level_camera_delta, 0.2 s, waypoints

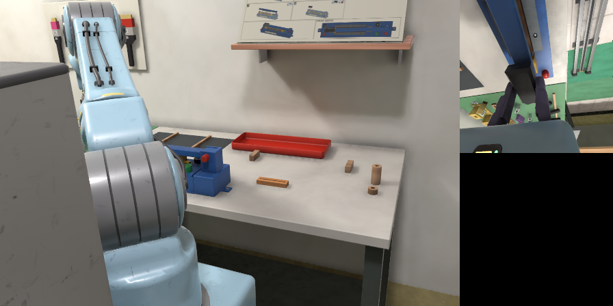R -374 326 1082, 1 100 1, -42 1 -91, 32. Base. Camera 454, -2 35 94, 100 5 0

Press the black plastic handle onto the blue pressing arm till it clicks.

R500511499500501500492 B500500500
